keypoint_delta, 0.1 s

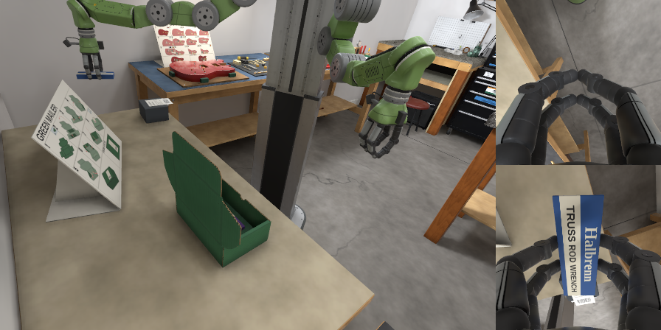R -622 400 1208, 0 100 0, -30 0 95, 42, tips 18 -28 146, 18 30 146, -18 29 146, -18 -29 146. L 395 368 676, 0 100 0, 96 0 29, 0, tips 19 5 146, 18 -8 146, -18 -9 146, -18 4 146. Base. Camera 611, 5 56 83, 100 -9 0

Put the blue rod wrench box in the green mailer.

R499500500496501514505501485t500532486i500453476m500454476r500545477 L499500500501500500501500500t500497499i500504498m500504498r500497498 B528557451
